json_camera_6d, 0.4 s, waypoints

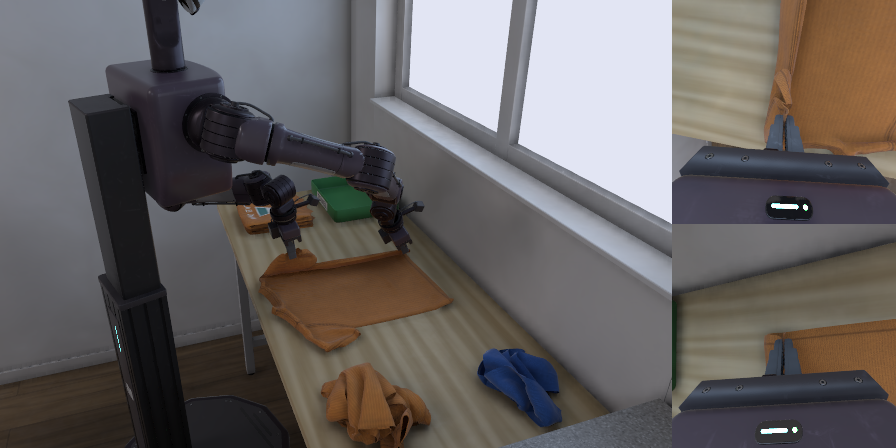R 200 72 1714, 34 58 74, 36 65 -67, 2. L -122 80 1594, 10 78 61, 37 54 -76, 3. Base. Camera 892, -1 -89 -45
{"right": {"position": [0.200, 0.072, 1.714], "rotation": [0.869, -0.495, -0.011, 0.359, 0.645, -0.675], "gripper": 0.002}, "left": {"position": [-0.122, 0.080, 1.594], "rotation": [0.925, -0.300, 0.233, 0.367, 0.542, -0.756], "gripper": 0.003}, "base": [0.000, 0.000, 0.000]}

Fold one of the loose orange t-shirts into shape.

{"right": {"position": [0.199, 0.069, 1.719], "rotation": [0.868, -0.497, -0.009, 0.360, 0.641, -0.678], "gripper": 0.001}, "left": {"position": [-0.124, 0.078, 1.600], "rotation": [0.924, -0.301, 0.235, 0.367, 0.538, -0.759], "gripper": 0.000}, "base": [-0.002, -0.009, 0.001]}
